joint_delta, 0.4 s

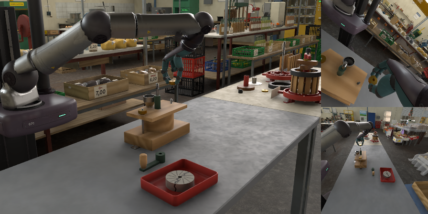R joints -23 62 57 44 -15 109 -117, 418 403 193, 0 0 -100, -100 -1 0, 22, tips 15 29 124, 23 66 125, 6 66 125, -10 43 56, -22 42 51. Torso joints 597. Base. Camera 1155 -554 446, -62 74 -28, 77 64 -1

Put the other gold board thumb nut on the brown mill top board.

R507521490521459519403485t501515495i499490497m500492497r500500500l501499500 B500500500
